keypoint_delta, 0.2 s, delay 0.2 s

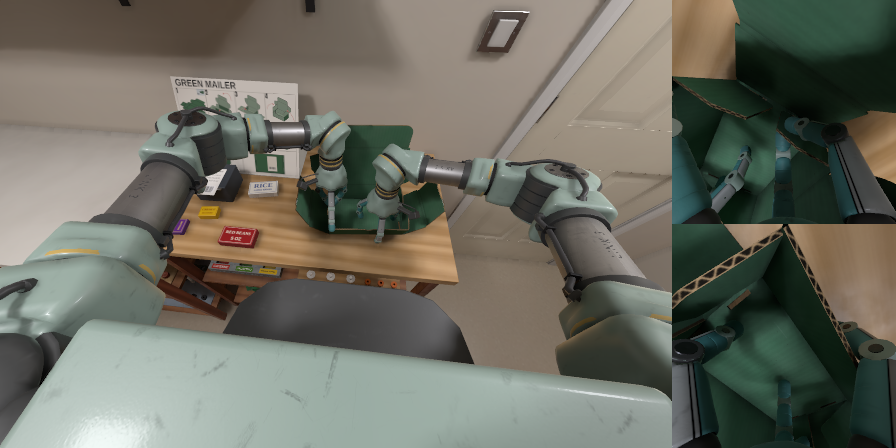R 129 588 388, 0 100 -1, -91 0 -42, 100, tips 0 -58 146, 50 28 147, -50 29 147. L -15 558 445, -1 100 -9, -87 4 49, 71, tips 0 10 145, 98 -58 126, -5 -4 143. Base. Head 6 56. Camera 1458, 0 84 55, 100 0 0

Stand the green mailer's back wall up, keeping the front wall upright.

R499500502498500496506500501t500500500i498500501m500500500 L499505496512500502488503514t500492495i501502499m509506494 B500500500
